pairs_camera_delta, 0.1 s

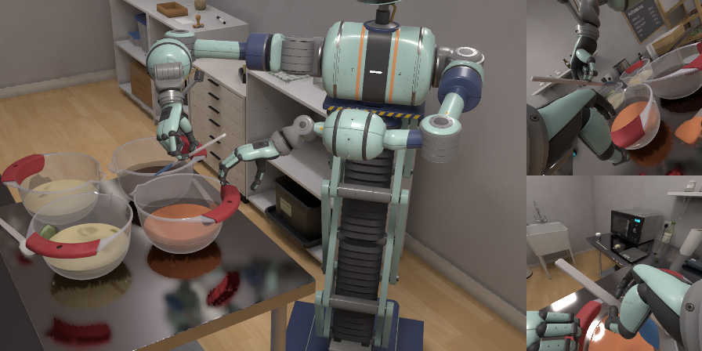R -177 -44 1610, 45 85 29, -40 48 -78, 7, tips 18 31 106, 18 62 108, 6 45 62, -10 43 56. L -62 16 1683, -35 85 40, 93 25 27, 67, tips 15 -6 124, 21 -88 125, 4 -88 125, -12 -88 122. Camera 988, 1 -88 -47

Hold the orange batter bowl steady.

R: position x=+0 y=-1 z=+1 rotation rx=+0.0 ry=-0.1 rz=+0.0 grip=-7 thumb thumb_x=-1 thumb_y=+2 thumb_z=-2 index index_x=+1 index_y=-5 index_z=-3 middle middle_x=+0 middle_y=-1 middle_z=+0 ring ring_x=+0 ring_y=+0 ring_z=+0 | L: position x=+0 y=-1 z=+0 rotation rx=-0.1 ry=+0.0 rz=+0.0 grip=+1 thumb thumb_x=+0 thumb_y=+0 thumb_z=+0 index index_x=+0 index_y=+1 index_z=+0 middle middle_x=+0 middle_y=+0 middle_z=+0 ring ring_x=+0 ring_y=+0 ring_z=+0
